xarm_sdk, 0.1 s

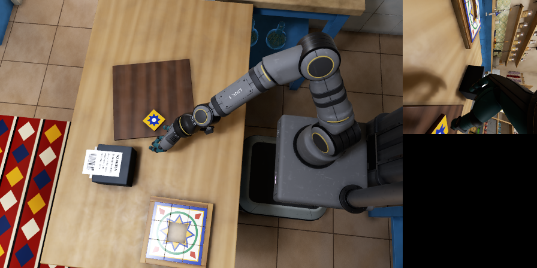R 571 40 68, 59 -29 -75, 44 90 0, 45, tips 13 0 104, 13 78 105, 5 36 62. Base. Camera 395 270 1032, 4 -26 -97, -99 -11 -1
arm.set_servo_cartesian([570.8, 39.8, 67.8, -179.9, 41.5, 153.8])
arm.set_gripper_position(475)
arm.move_thumb(12.6, -0.3, 104.4)
arm.move_index(12.7, 78.2, 105.4)
arm.move_middle(5.4, 36.3, 62.1)
base.move(0.0, 0.0, 0.0)

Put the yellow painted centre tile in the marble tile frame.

arm.set_servo_cartesian([591.2, -7.5, 58.4, -179.7, 42.2, 148.4])
arm.set_gripper_position(471)
arm.move_thumb(12.8, -0.4, 104.4)
arm.move_index(12.8, 78.0, 105.4)
arm.move_middle(5.4, 36.3, 61.7)
base.move(0.0, 0.1, 0.0)
